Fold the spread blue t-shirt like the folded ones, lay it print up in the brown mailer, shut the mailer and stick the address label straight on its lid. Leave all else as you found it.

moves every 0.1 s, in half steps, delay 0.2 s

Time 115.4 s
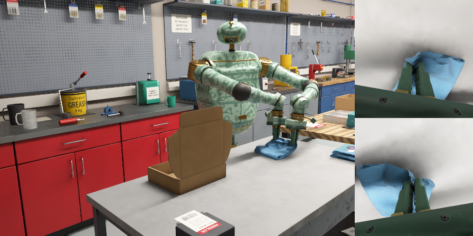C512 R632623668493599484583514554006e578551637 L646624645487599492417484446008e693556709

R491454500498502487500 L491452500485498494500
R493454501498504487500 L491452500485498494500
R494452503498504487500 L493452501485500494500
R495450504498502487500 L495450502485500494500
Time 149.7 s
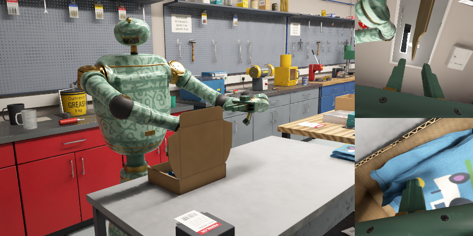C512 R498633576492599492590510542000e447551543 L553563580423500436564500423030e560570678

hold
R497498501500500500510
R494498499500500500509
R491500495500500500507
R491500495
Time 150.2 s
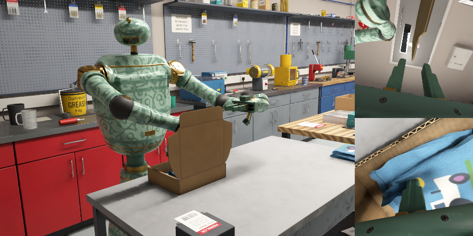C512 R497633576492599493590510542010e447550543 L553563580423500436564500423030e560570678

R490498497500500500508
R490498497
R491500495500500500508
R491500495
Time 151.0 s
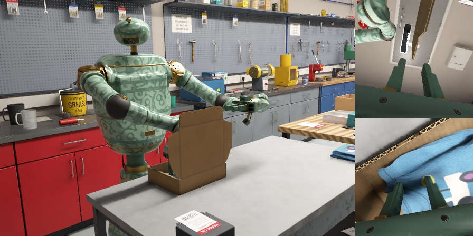C512 R494633574492599492590511542039e444550541 L553563580423500436564500423030e560570678

R491500495500502500507
R491500495
R491498495500500500508
R490498497
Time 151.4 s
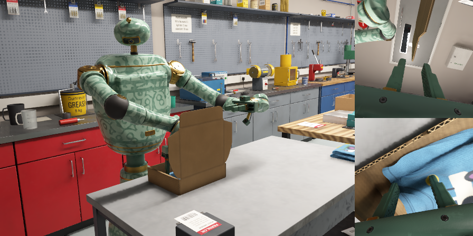C512 R492633573492599492590510542054e442549539 L553563580423500436564500423030e560570678

R490500497500500500508
R491500495
R493498496500500500508
R490498497
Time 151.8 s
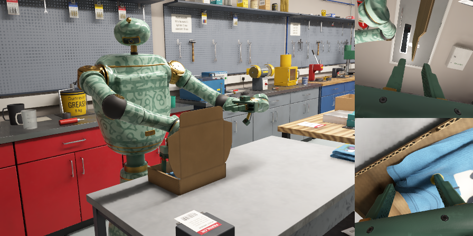C512 R490632573492599493590510542070e440549538 L553563580423500436564500423030e560570678

R492500498
hold
hold
hold
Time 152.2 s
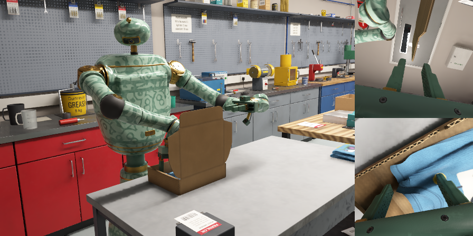C512 R489632572492599493590510542078e439549537 L553563580423500436564500423030e560570678

L491498495
L484498487500500500496e491512488
L475500479e482522479
L469500474e478526474
L465498472e476526473
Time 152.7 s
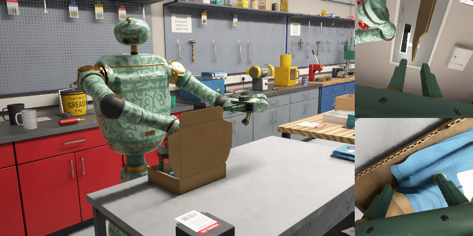C512 R489632572492599493590510542078e439549537 L551563578423500436564500423026e559571677

L467500473500500500496e476524473
L473500478e484518480
L482498483
L490498492
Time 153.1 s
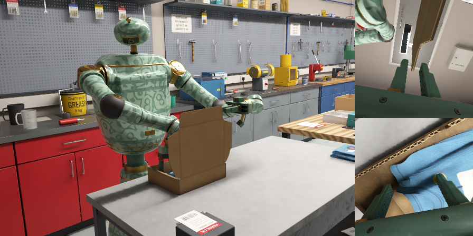C512 R489632572492599493590510542078e439549538 L543563572423500436564500423022e553577671

L495498497
hold
L499500502500500500487
hold
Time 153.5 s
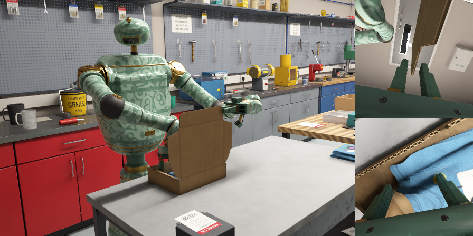C512 R489632572492599493590510542078e439549537 L542563571423500436564500423022e553578670

L500498500
hold
hold
L499500502500500500492
hold
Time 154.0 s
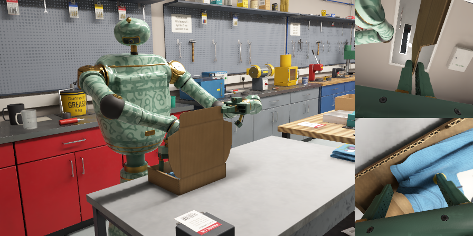C512 R489632572492599493590510542078e439549537 L542563571423500436564500423008e553578670

hold
hold
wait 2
L499500502496498495500
L496500503489498491500
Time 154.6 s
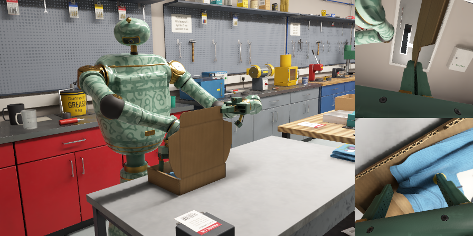C512 R489632572492599493590510542078e439549537 L542563571423500436564500423002e553578670

L495500504483498486500
L494500506478500481500
L493502508474500476500
L493502508472498476500
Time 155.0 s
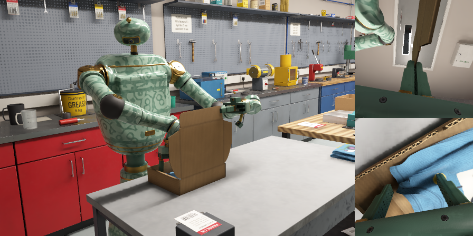C512 R489632572492599493590510542078e439549537 L541563572423500436563485424002e552579670

L493502508472498476500
L493504508471498475500
L494504506471498475500
L494504506470498476500
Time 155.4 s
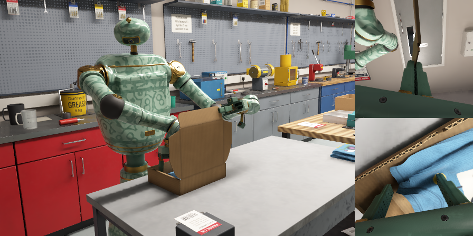C512 R489632572492599493590510542078e439549537 L539564574423500436559460429002e549582671

L493506505470500476500
L493506505470500476500
L494506506470500476500
L494506506470498476500
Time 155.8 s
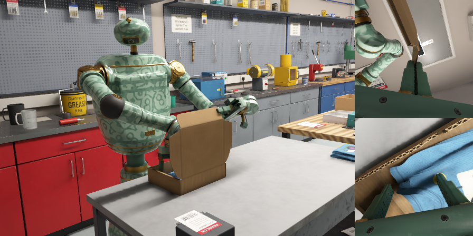C512 R489632572492599493590510542078e439549537 L538565575423500436551440438002e547584670

L494508506470500476500
L495508504470500476500
L495508504470500476500
L495508504470498476500
